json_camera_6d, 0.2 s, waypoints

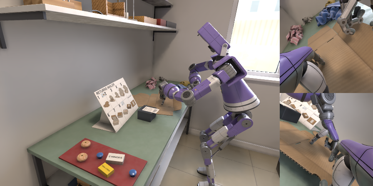R 371 60 1555, -40 88 27, -92 -39 -11, 31, tips 16 14 107, 16 78 108, 6 44 74, -10 40 66. L 226 84 1544, -3 93 37, -15 36 -92, 70, tips 6 12 121, 15 -102 125, 6 -44 75, -10 -40 66. Base. Camera 1410, 2 -94 -34
{"right": {"position": [0.371, 0.060, 1.555], "rotation": [-0.011, 0.290, -0.957, -0.917, -0.386, -0.106], "gripper": 0.031, "thumb": [0.016, 0.014, 0.107], "index": [0.016, 0.078, 0.108], "middle": [0.006, 0.044, 0.074], "ring": [-0.010, 0.040, 0.066]}, "left": {"position": [0.226, 0.084, 1.544], "rotation": [0.988, 0.086, -0.128, -0.150, 0.357, -0.922], "gripper": 0.070, "thumb": [0.006, 0.012, 0.121], "index": [0.015, -0.102, 0.125], "middle": [0.006, -0.044, 0.075], "ring": [-0.010, -0.040, 0.066]}, "base": [0.000, 0.000, 0.000]}

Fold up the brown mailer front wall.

{"right": {"position": [0.359, 0.046, 1.556], "rotation": [-0.083, 0.286, -0.955, -0.926, -0.377, -0.033], "gripper": 0.028, "thumb": [0.015, 0.017, 0.106], "index": [0.016, 0.078, 0.108], "middle": [0.006, 0.044, 0.074], "ring": [-0.010, 0.040, 0.066]}, "left": {"position": [0.228, 0.100, 1.546], "rotation": [0.987, 0.074, -0.140, -0.157, 0.332, -0.930], "gripper": 0.055, "thumb": [0.010, 0.007, 0.123], "index": [0.019, -0.092, 0.127], "middle": [0.006, -0.044, 0.075], "ring": [-0.010, -0.040, 0.066]}, "base": [0.000, 0.000, 0.000]}
